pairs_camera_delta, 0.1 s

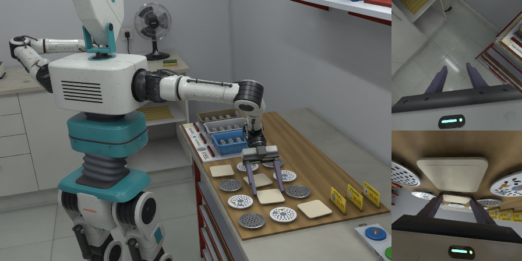R 254 212 1596, 13 86 -50, 99 -11 8, 85. L -397 -201 2203, 24 68 69, 90 11 -43, 60. Base. Camera 1665, -7 -92 -38

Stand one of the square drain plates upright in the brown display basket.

R: position x=-1 y=-7 z=-2 rotation rx=+0.3 ry=+0.3 rz=+0.0 grip=-13 | base forward=+0 left=+0 turn_left=+0.0
